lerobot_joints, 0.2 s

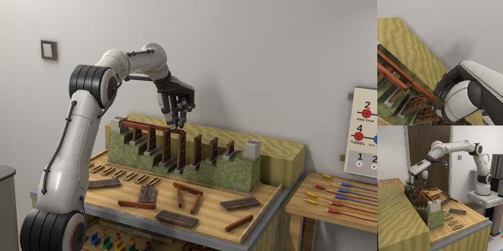R joints -12 30 65 -34 56 -1, 818 114 1047, 5 -18 -98, 100 6 4, 15, tips 21 48 176, 33 85 178, 9 85 177, -14 58 86, -31 57 78. Torso joints 428. Base. Camera -714 -717 1597, 85 43 -30, 46 -89 3
{"j1.pos": -12.1, "j2.pos": 30.5, "j3.pos": 65.0, "j4.pos": -33.8, "j5.pos": 55.6, "j6.pos": -1.4, "grip.pos": 11, "thumb_x.pos": 21.2, "thumb_y.pos": 48.1, "thumb_z.pos": 175.9, "index_x.pos": 33.0, "index_y.pos": 84.9, "index_z.pos": 177.9, "middle_x.pos": 9.4, "middle_y.pos": 84.8, "middle_z.pos": 177.4, "ring_x.pos": -14.0, "ring_y.pos": 58.2, "ring_z.pos": 86.2, "little_x.pos": -31.1, "little_y.pos": 56.5, "little_z.pos": 78.0, "t1.pos": 428.1, "forward.pos": 0.0, "left.pos": 0.0, "turn_left.pos": 0.0}

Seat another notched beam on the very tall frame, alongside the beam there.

{"j1.pos": -10.8, "j2.pos": 27.2, "j3.pos": 66.9, "j4.pos": -32.5, "j5.pos": 57.6, "j6.pos": -2.6, "grip.pos": 12, "thumb_x.pos": 21.2, "thumb_y.pos": 47.1, "thumb_z.pos": 176.9, "index_x.pos": 34.0, "index_y.pos": 85.7, "index_z.pos": 177.9, "middle_x.pos": 8.6, "middle_y.pos": 85.2, "middle_z.pos": 177.3, "ring_x.pos": -14.0, "ring_y.pos": 57.2, "ring_z.pos": 92.2, "little_x.pos": -30.4, "little_y.pos": 57.1, "little_z.pos": 81.4, "t1.pos": 428.0, "forward.pos": 0.0, "left.pos": -0.1, "turn_left.pos": 0.0}
